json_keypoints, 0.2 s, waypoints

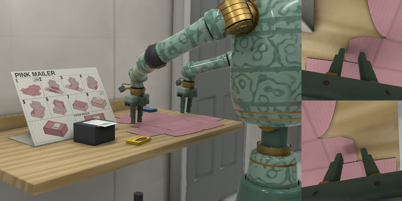R 578 -172 35, 7 4 -100, 0 -100 -4, 39. L 577 178 32, 9 -4 -99, 0 -100 4, 30. Base. Camera -669 1373 386, 69 -71 -15, -72 -70 1
{"right": {"points": [568.6, -177.3, 154.4, 577.5, -142.7, 36.1, 577.6, -201.4, 33.6]}, "left": {"points": [566.5, 183.4, 151.4, 577.3, 153.2, 33.1, 577.4, 202.7, 30.9]}, "base": [0.0, 0.0, 0.000]}

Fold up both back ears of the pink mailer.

{"right": {"points": [564.7, -188.7, 141.4, 578.7, -177.2, 22.4, 578.7, -197.2, 22.1]}, "left": {"points": [563.0, 194.8, 139.3, 579.0, 183.1, 20.5, 578.9, 203.1, 20.2]}, "base": [0.4, -0.4, 0.000]}
